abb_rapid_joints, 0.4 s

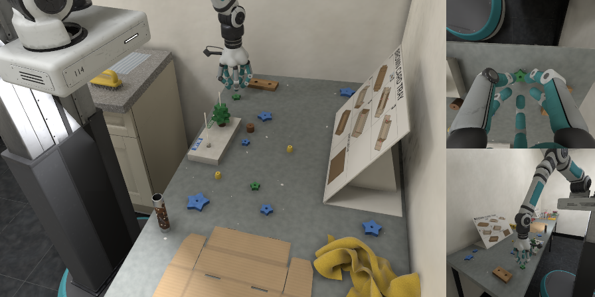R joints -70 64 89 0 28 22, 247 525 861, 0 -1 -100, 66 75 0, 35, tips 0 -26 146, 24 -8 146, 15 21 146, -15 21 146, -24 -8 146. Torso joints 867. Base. Camera 818 -552 1568, -40 66 -64, 88 46 -7
MoveAbsJ [-70.5,63.9,88.6,-0.3,27.7,21.8], vmax, fine, tool0;
g_MoveTo 35.4;
Set_thumb [0.0,-25.9,145.9];
Set_index [24.2,-8.3,146.2];
Set_middle [15.4,20.6,146.2];
Set_ring [-15.0,20.5,146.0];
Set_little [-24.0,-7.6,146.3];
Set_torso [867.5];
Set_base [0.0,0.0,0.0];

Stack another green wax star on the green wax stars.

MoveAbsJ [-70.4,66.8,86.7,-0.3,26.7,21.2], vmax, fine, tool0;
g_MoveTo 35.5;
Set_thumb [0.0,-26.0,145.9];
Set_index [24.3,-8.4,146.2];
Set_middle [15.5,20.6,146.1];
Set_ring [-15.1,20.6,146.0];
Set_little [-23.5,-7.5,146.2];
Set_base [0.1,0.0,0.0];
